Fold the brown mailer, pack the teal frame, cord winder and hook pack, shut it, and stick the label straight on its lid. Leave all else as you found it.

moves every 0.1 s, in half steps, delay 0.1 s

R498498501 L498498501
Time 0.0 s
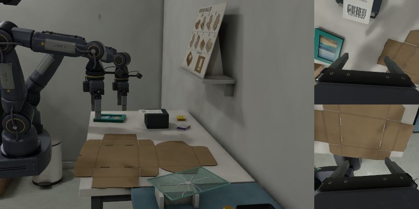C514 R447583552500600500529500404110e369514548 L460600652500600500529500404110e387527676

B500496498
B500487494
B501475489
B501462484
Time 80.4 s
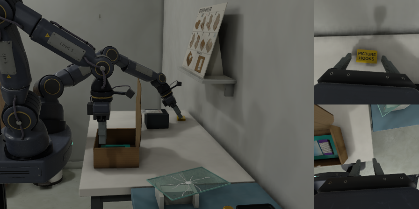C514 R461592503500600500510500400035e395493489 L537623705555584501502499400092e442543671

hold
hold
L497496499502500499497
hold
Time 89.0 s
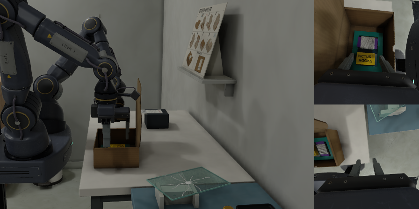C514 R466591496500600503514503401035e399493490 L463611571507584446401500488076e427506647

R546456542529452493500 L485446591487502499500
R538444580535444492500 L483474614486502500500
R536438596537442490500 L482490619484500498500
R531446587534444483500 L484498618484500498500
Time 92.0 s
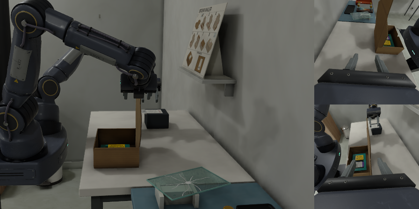C514 R484561530491557581599500511065e417498484 L493585625509557418401500490051e415524672

B474475504
B487488502
L504504507
hold
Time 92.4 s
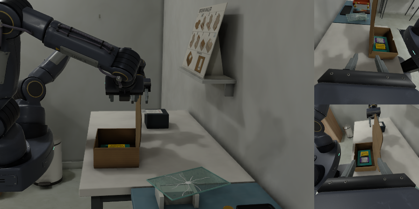C514 R476561521490557582599500512065e409499473 L484584616510557419401501489051e405524662

hold
hold
hold
hold
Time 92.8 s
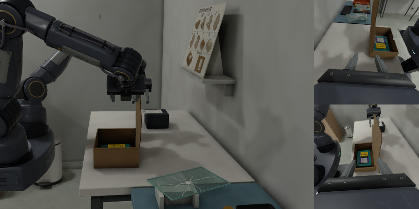C514 R476561522490557581599500512065e409498473 L484585617510557419401501489051e405524662

hold
R523500499 L499498496500502500500
R548500500500502500500 L499496491
R558500501 L500498493501502502500
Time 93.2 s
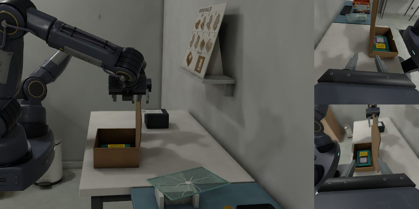C514 R479561522490557581599500512065e410499473 L484584617509557418401501489051e405524662

R549498502500502500500 L498498497
R529498500 L497498499
hold
hold
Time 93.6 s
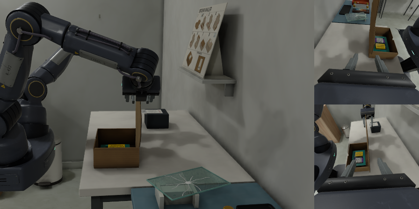C514 R488561523491557581599501511065e418503474 L485584616508558419401500490051e406524661

hold
R496512519499502498500 L509502499
R494526542 L522504497
R494538561502502499500 L531506496
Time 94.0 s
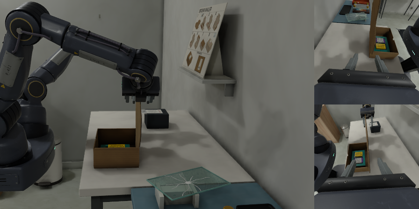C514 R488563525492558581600500510065e418503474 L486585616508558419401500490051e406525661

R495544565 L532506494499500498500
R495544563 L528510484
R497538557499500498460 L522512476
R496530545499500498460 L515514469
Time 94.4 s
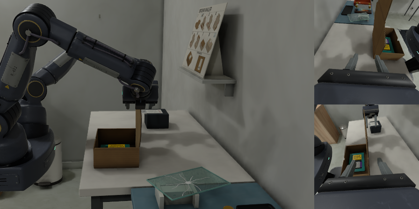C514 R487573539493557582600500509065e422504477 L493587613508557418400500490051e413529660

R496524534500500500460 L510514467
R496512519500500500460 L504512469
R497504507500500500460 L501510473
R497498499500500500469 L501508476
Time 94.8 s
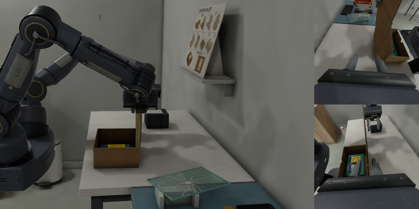C514 R487576544493557582600500509025e424505479 L495590608508557418401500490051e415530659

L501506480
L500502488
hold
L497498499
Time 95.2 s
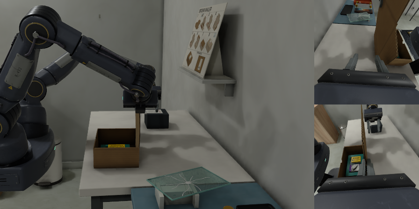C514 R487576544492557582600500510003e424505479 L495591605508557418401500490051e417531658

hold
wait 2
L486498500
L470498498
L457498497
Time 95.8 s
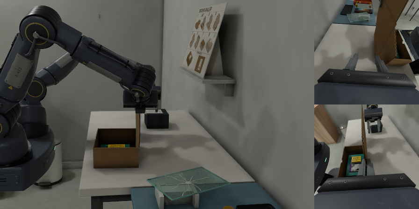C514 R487576544492557582600500510002e424505479 L494591605508557418401500490051e416530659

L451498491
L450500482
L454498473
L462498463
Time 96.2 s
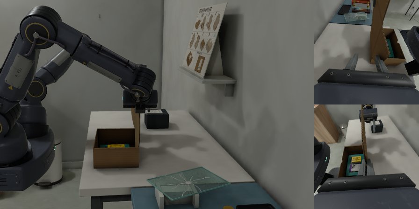C514 R486576544491557581599500511002e425505479 L484591603509557419401501489051e408524660

L469498456
L479498454
L489498454
L500498457
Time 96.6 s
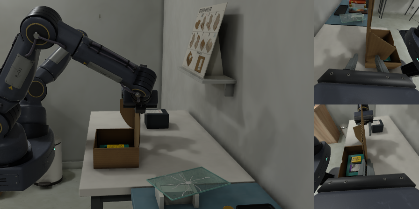C514 R486576544491557581599500511002e425505479 L479591595509557419401501490051e406521659

L509498458498502501460
L515498461500500500460
R499498503499502498540 L518498469500500500460
R497498502499500498540 L513498480
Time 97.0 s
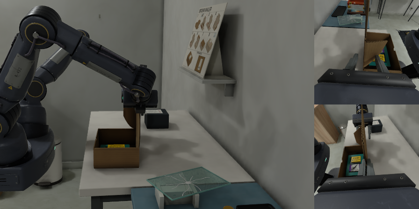C514 R487576544492557582600500510002e424505479 L481591587508557419400500491052e411522656

R497500502500500500540
R496500501500500500540 L500498500499498498461
R496498501500500500540
R497498499500500500537
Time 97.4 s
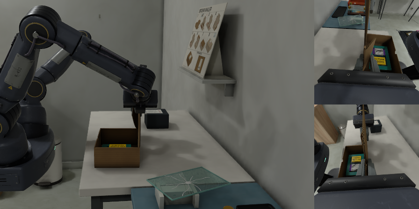C514 R487576544493557582600499509022e424505478 L483591585508557418400500490012e411523656

hold
hold
hold
hold
R500484478
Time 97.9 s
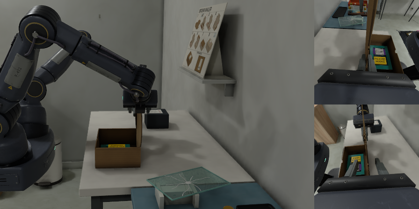C514 R487576544493557582600500509052e424505478 L483591585508557418400500490006e411523656

R505468456
R511454436
R517454434
R543470446
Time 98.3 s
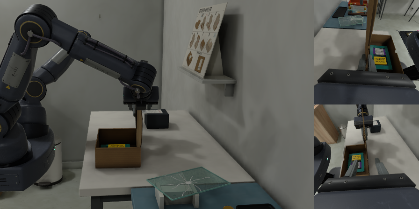C514 R488571537493557582600500509052e422504477 L483591585508557418400500490006e411523656

R566492462
R568530480 L499500498
R556560490
R529580498e549540506
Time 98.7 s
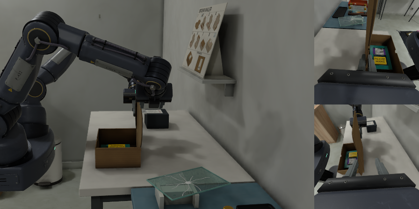C514 R500569528493557582600500509052e430509476 L483591585508557418400500490006e411523656

R509586499
R497578502
R494566499
R483536499
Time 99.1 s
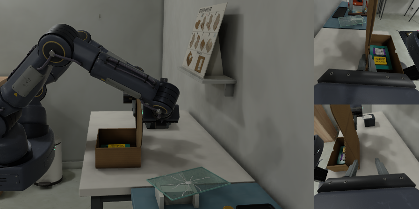C514 R503586528493557582600500509052e438517476 L483591585508557418400500490006e411523656

R469514496
R456500498
R450498499
R448498508
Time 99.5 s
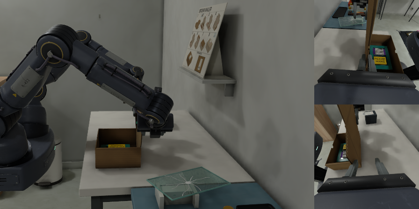C514 R498591527493557582600500509052e436516474 L483591585508557418400500490006e411523656

R448498519
R455498529
R462498537
R472498542
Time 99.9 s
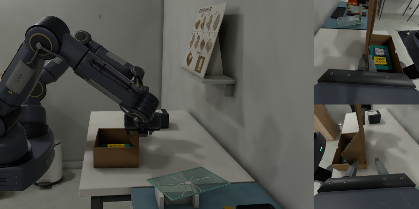C514 R488591531493557582600499509052e429510474 L482591585507557418400500492006e412523656

R482496543
R493498540
R502498539500500500460
R510498537500500500460
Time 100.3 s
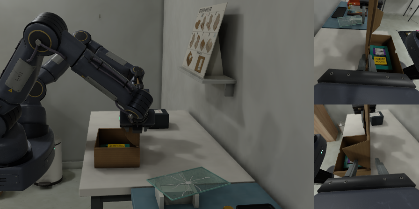C514 R485591538493558581600499509052e429509475 L483591585507557418400500491006e411523656

R512498533500500500460
R509498521502500499460
R503498508502502499469
hold
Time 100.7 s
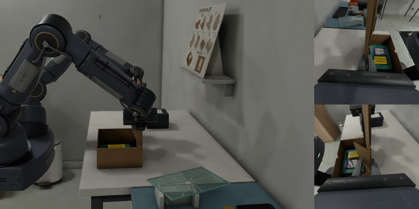C514 R487591544493558581600500509017e431510478 L483591585508557418400501490006e411523656

R496498501500500500500
hold
hold
L502500499500496500540
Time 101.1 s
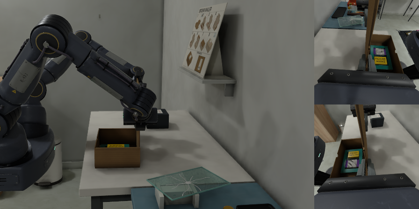C514 R487591544491557582599500511006e432510478 L483591585507557418400501491006e411523656

L504498502500496500540
L504498502500496500540
L500498500501496502540
L496498501501496502540
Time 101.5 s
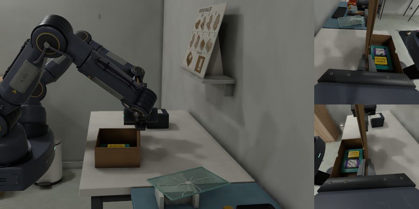C514 R487591545491557582599500511005e432510478 L483591586507557418400501492006e412523656

L491496501500498500540
L489490512499498498537
L488482525
L487466546
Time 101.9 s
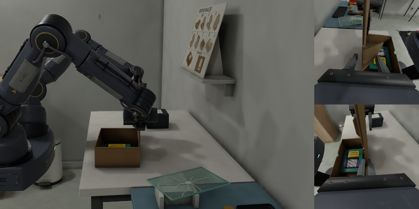C514 R487591545493557582600500509005e431510478 L482590587508557418400500490061e410522657

L493454559500500500488
L512442566
L532436556502500499500
L546424534507500496500
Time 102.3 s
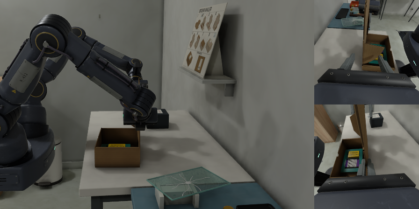C514 R487591545493557582600500509005e431510478 L482582598509557418401501490070e404519658

L550416508512500490500
L551412483518500484500
L548416464520498482500
L535436437517498486500
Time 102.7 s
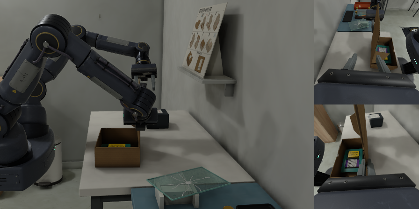C514 R487591545493557582600500509005e431510478 L493563600514564424401510490058e408514650

L523458414516498492500
L511476400514498496500
L508480395513496498500
L506484399513496498500
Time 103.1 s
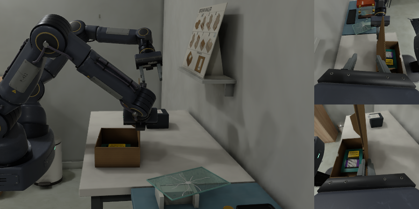C514 R487591545493557582600500509005e431510478 L498555585518570431402516490058e411511643

L505486406513498498500
L503488417511498498500
L499488436509498499500
L487492461509498499500
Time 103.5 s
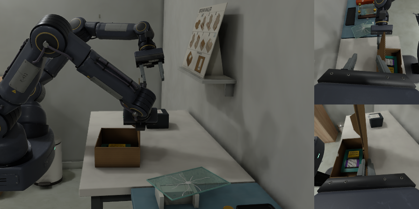C514 R487591545493557582600500509005e431510478 L499552564520577439402517490058e416508630

L471498485510498501500
L457504497512498504500
L448510498515498509500
L445520496517498511500
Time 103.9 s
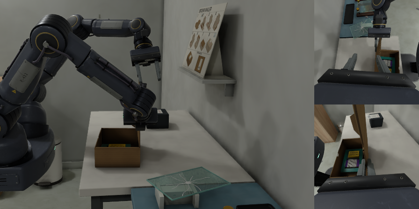C514 R487591545493557582600499509005e431510478 L495552560520581445402517490057e413505628

L446530494518498512500
L451542494520498513500
L458552494523498514500
L469558496523498514500
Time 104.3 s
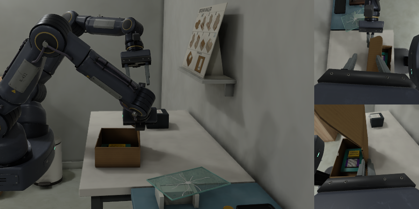C514 R487591544492558581599498510005e431510478 L484558559513590458401509489057e410501624

L476560496522500512500
L489554498519500511500
R503498501501502502540 L494548499515500512500
R504498502499502503540 L497530499
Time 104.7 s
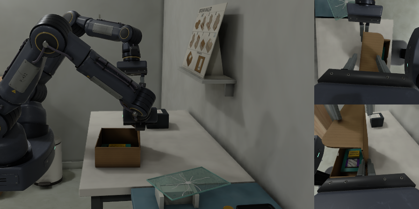C514 R487591544492557581599498510005e431510478 L480569559505596472401502490057e414503619

R507498503499502503540 L497514499502500503500
R502498503501502502540
R499498503500502500540
R496498501500502500533
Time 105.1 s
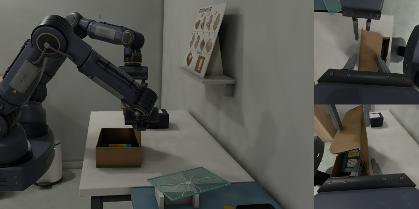C514 R488591545492557582599499510044e432510478 L480572559502597474401500490058e415504618

R492496498
R490490488
R491480475e484490498
R497466454
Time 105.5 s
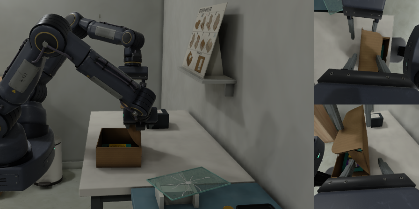C514 R487590544493557582600499509069e431510477 L480572559502597474401500490058e415504618

R507460441 L496504501
R533476448497500502500 L483512499499500506500
R557502467490498507500 L469522496498500516500
R563524490475496514500 L465528497497500521500
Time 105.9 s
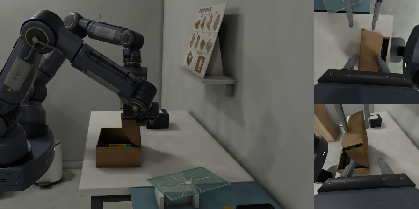C514 R489584533493558581600500509069e428508476 L479572558501597474401498490058e415504619

R551534505463496520500 L463532495497500521500
R540542514455496522500 L462534496497500521500
R531548523456496521500 L467532497498500516500
R519562545471498514500 L477522498498500508500
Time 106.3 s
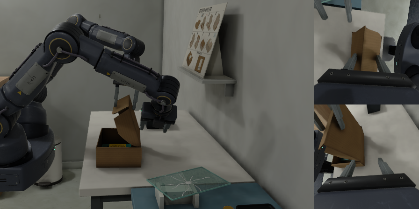C514 R501591533482573566598515510069e440516485 L472578558487595473402484490058e418506619

R505572566
R492578579
R488572577e523526542
R485564572
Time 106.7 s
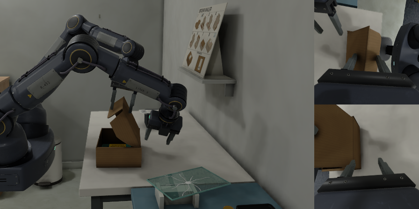C514 R503605545476580556597523509069e448523496 L469581557483595472403480490058e418506620

R484550560
R481532544
R479518526 L496506501
R485508510 L483518499500500493500
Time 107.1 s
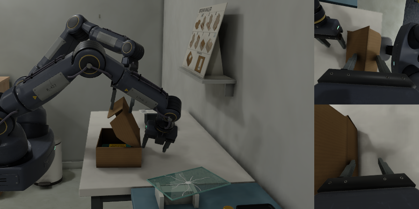C514 R500616558476580556597522509069e451527503 L469581557483595472403480490058e418506620

L470532498502500484500
L463542495502500475500
L465544497503500467500
L472536497501500468500
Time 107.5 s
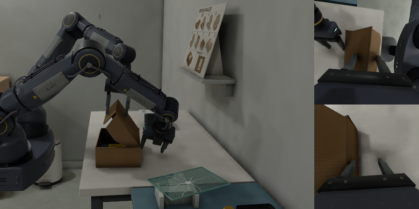C514 R499617559477580556597522509069e451527503 L463587557496596474401493489059e410501621

L480528499502500475500
L484524498503500479500
L487524499503500479500
L486530500503500472500
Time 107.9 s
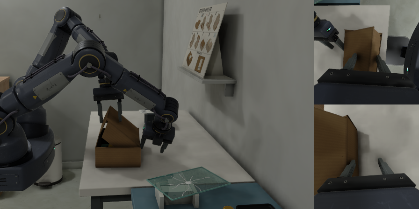C514 R498618559477580556597522509069e451527503 L460592556515596475401512489059e403497620

L484536498504500466500
L484534498504500466500
L486530497503502472500
L492516498501502483500
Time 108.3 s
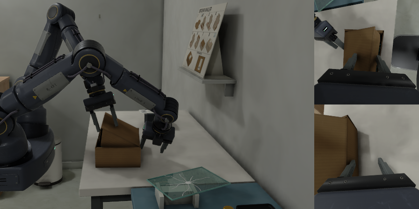C514 R498618559477580556597522509069e451527503 L457599556536590478407535490058e397493613

hold
hold
R498498501
L500502500499500503512
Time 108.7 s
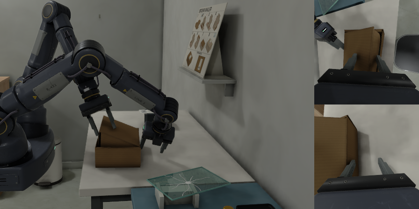C514 R498618559477580556597522509069e451527503 L456601556541588478409540491058e396493611

L496504501499500510500
L490506499499500517500
L489506498499500520500
L487506499498500523500
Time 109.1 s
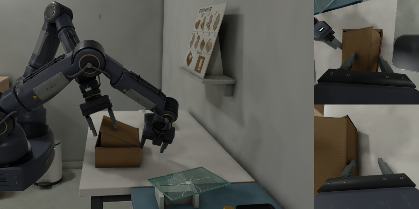C514 R498618559477580556597522509069e451527503 L455601556535591477407534490070e399494613

L487510499498500530500
L487512499497500535500
L490514499495500537500
L493514500496500534500
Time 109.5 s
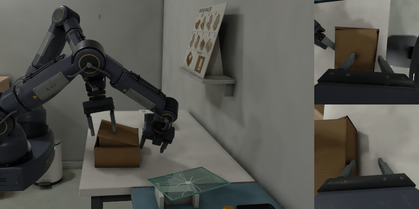C514 R498618559477580556597522509069e451527503 L454603556518595476402516490070e406498618

L494510499496500531500
L494508499496500531500
L497506499496500527500
L497508499496502524500
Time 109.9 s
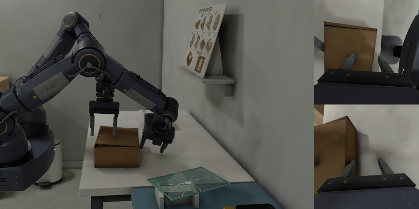C514 R498618559477580556597522509069e451527503 L453605556493596473401490489070e416505621

L497506499498500516500
L497504499498500508500
hold
hold
